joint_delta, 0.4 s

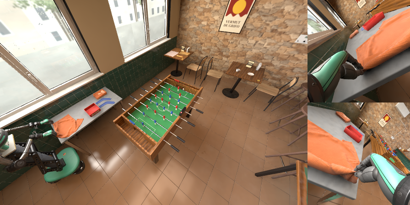R joints -1 24 -59 112 -36 -71 71, 329 -20 124, 23 -2 -97, 97 -3 23, 0, tips 16 41 124, 23 53 127, 3 48 126, -13 47 121, -28 49 109. L joints -35 28 2 97 20 -6 7, 330 345 41, 34 -1 -94, -94 1 -34, 0, tips 15 -38 126, 22 -52 126, 9 -52 126, -13 -47 121, -28 -49 109. Torso joints 448. Base. Camera 796 -1573 1436, 48 46 -74, 64 -76 -6

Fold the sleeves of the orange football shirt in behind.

R548491514467564523468500t505540476i495473486m503487492l500500500 L497491505500498505499500t506454474i497526487m496514493r500500500l500500500 B500500500
